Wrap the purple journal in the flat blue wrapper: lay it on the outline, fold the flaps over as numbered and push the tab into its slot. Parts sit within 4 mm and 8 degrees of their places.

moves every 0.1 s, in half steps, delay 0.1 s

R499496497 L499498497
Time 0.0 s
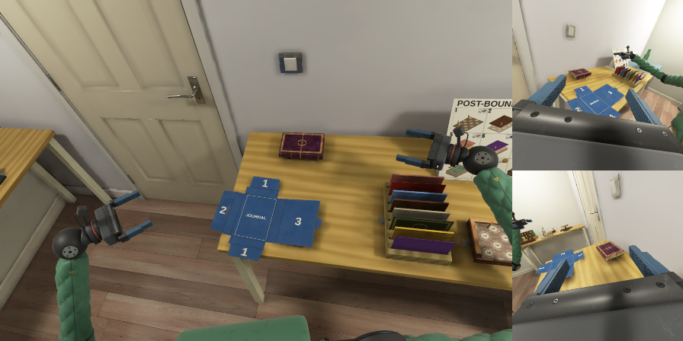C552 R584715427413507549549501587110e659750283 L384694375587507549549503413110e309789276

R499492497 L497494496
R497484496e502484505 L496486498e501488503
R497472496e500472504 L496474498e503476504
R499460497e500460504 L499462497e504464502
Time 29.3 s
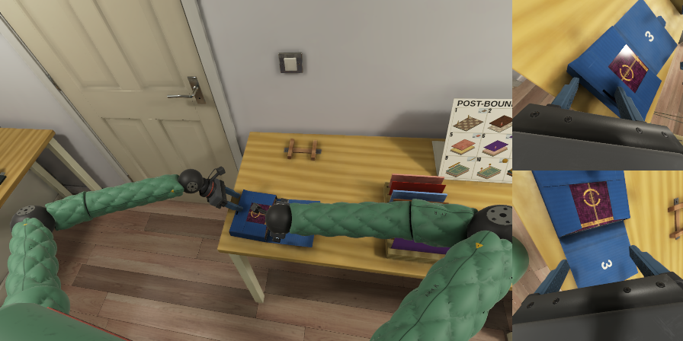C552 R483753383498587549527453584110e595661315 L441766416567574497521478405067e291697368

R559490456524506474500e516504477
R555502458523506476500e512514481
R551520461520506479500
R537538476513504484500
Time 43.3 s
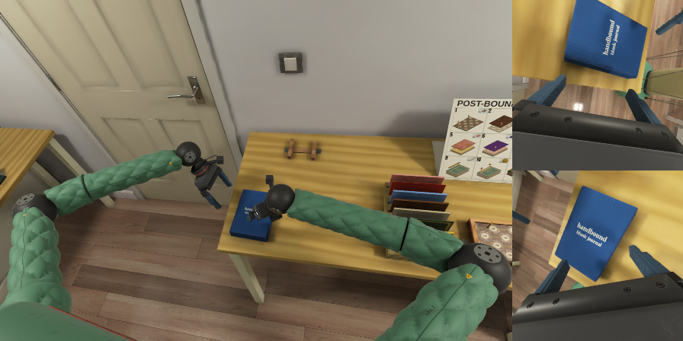C552 R466751394466589531588519543110e592694312 L427753417541586470475479405110e295689374

R508470484 L485474499
L495488497
R502494496
hold
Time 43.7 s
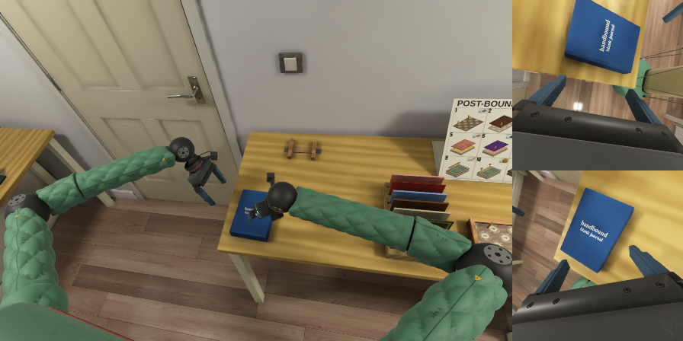C552 R467746391466589531588519543110e594690310 L424748418541586470475478406110e292687373

hold
hold
hold
hold
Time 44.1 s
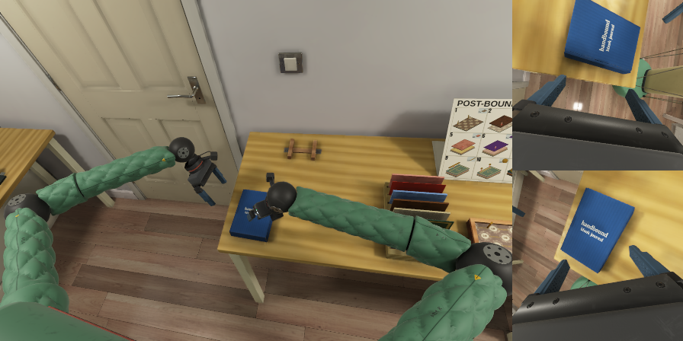C552 R467745391466589531588519543110e594690310 L424749418541586470475478406110e292686372

hold
hold
hold
hold
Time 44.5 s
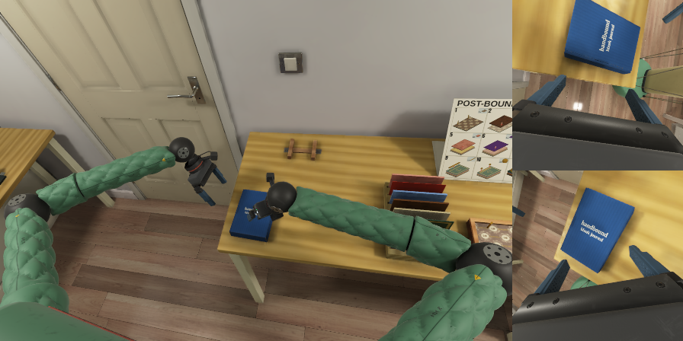C552 R467746391466589531588519543110e594690310 L424749418541586470475478406110e292687373

done
